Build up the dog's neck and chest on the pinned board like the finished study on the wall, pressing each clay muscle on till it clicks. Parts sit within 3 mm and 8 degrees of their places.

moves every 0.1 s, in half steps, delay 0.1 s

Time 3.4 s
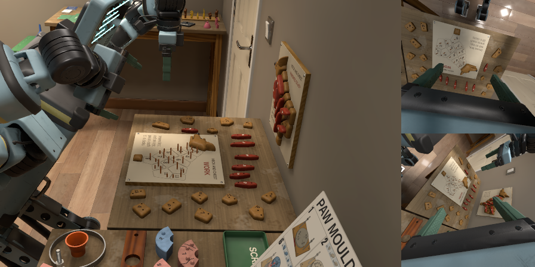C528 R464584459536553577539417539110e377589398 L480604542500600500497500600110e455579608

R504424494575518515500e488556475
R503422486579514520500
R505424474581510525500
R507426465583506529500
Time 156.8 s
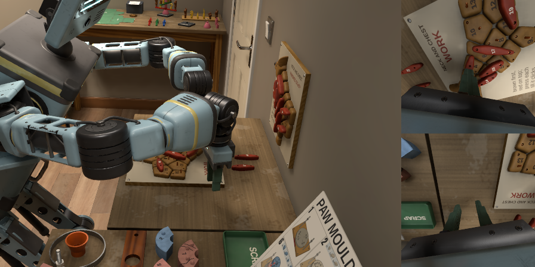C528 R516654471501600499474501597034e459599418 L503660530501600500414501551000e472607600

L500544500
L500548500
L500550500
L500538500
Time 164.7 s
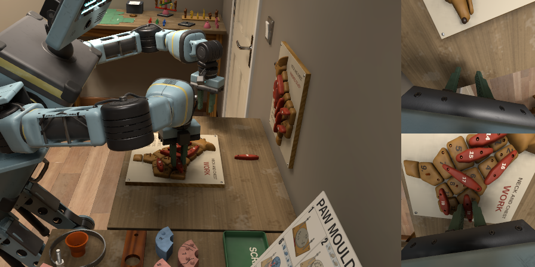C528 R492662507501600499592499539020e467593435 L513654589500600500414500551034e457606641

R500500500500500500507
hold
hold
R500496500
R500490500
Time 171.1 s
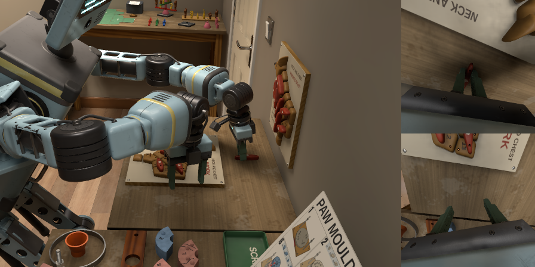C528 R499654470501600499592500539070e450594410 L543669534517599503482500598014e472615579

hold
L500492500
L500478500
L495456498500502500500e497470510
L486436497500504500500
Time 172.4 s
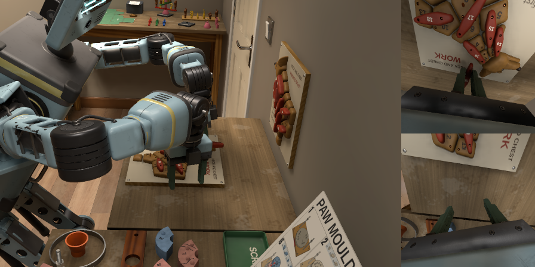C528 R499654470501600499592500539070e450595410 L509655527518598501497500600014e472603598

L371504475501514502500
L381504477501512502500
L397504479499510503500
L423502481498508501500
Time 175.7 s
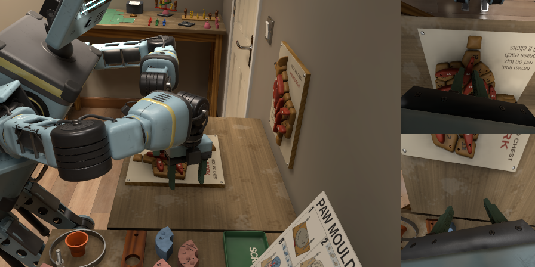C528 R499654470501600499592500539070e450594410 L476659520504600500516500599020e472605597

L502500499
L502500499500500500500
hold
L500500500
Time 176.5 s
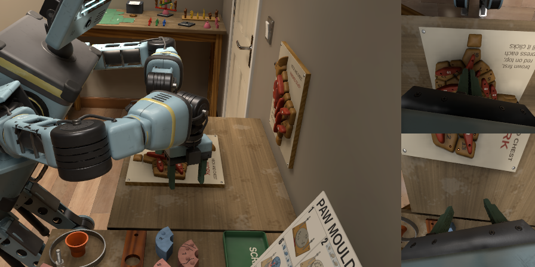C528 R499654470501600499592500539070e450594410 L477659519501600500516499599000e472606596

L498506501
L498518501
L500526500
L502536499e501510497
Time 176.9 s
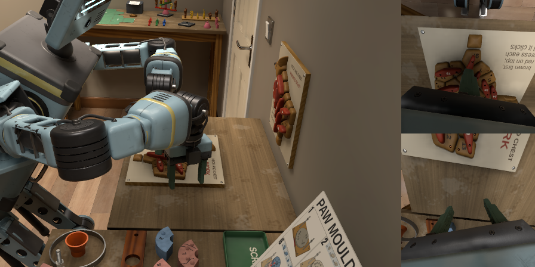C528 R498654470501600499592500539070e450594410 L477660519501600500516500599000e472606596

L500542500e502516499
L502544499e503522501
L502532499e502516499
L502512499e500502500
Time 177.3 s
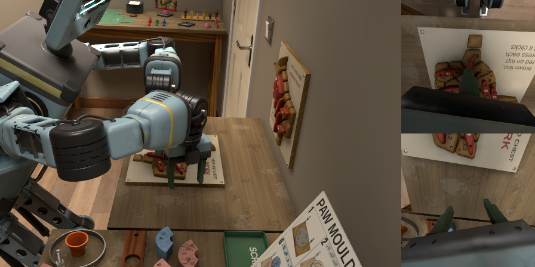C528 R498654470501600499592500539070e450595410 L477660519501600500515500599000e472606596

L502500499
L502494499
L500492500
hold
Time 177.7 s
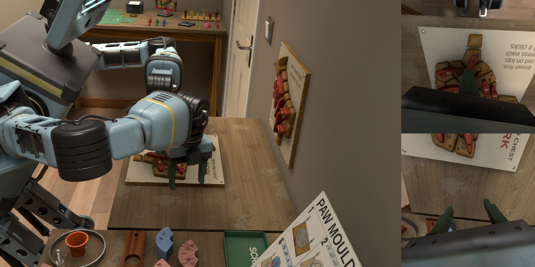C528 R499654470501600499592500539070e450594410 L477660519501600501516499599000e472605596

hold
hold
L500498515500500500540
L502496536500500500540
L503494566500500500540
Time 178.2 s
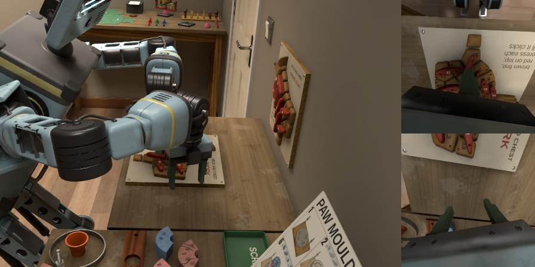C528 R499654470501600499592500539070e450594410 L477659521501600501516499599003e472605597

L501492594500500500540
L502492611500500500538
L501490620e466496613
L502490622e455494613
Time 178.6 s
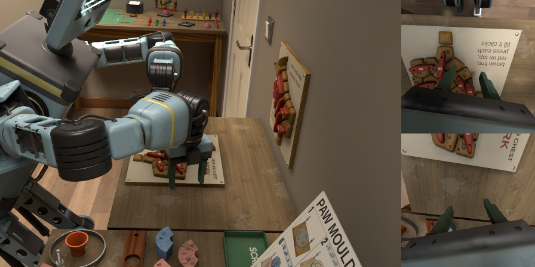C528 R499654470501600499592500539070e450594410 L477657540501600500516500599061e469605616

L502490622e446498612
L504488621
L503490620
L501492603
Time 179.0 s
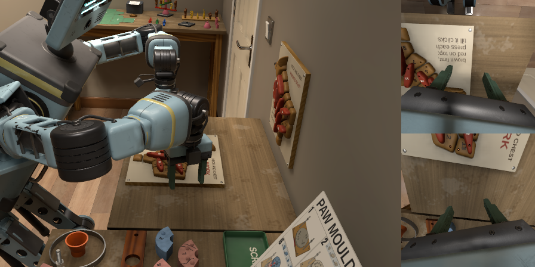C528 R499654470501600499592500539070e450595410 L477655567501600500516500599070e457605641

L500494584
L502496558
L501498534
L502500514
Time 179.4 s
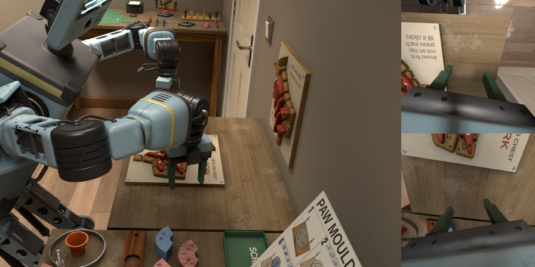C528 R498654470501600499592500539070e450595410 L477654585501600500516500599070e445607655

L502500504
hold
hold
hold
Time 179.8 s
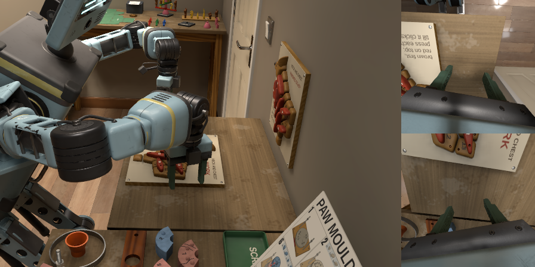C528 R499654470501600499592500539070e450594410 L478654587501600500516500599070e444608656

hold
hold
hold
hold
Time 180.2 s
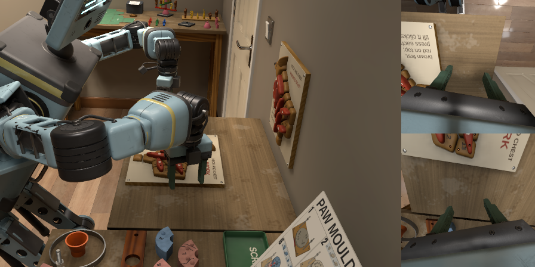C528 R499654470501600499592500539070e450594410 L478654587501600500516500599070e444608656

hold
hold
hold
hold
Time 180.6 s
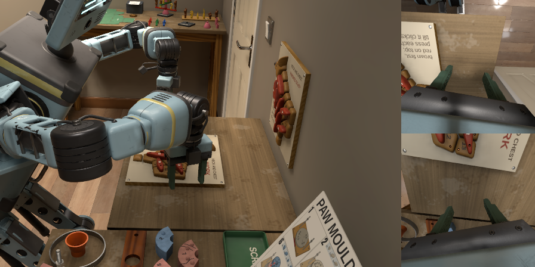C528 R499654470501600499592500539070e450594410 L478654587501600500516500599070e444608656

done
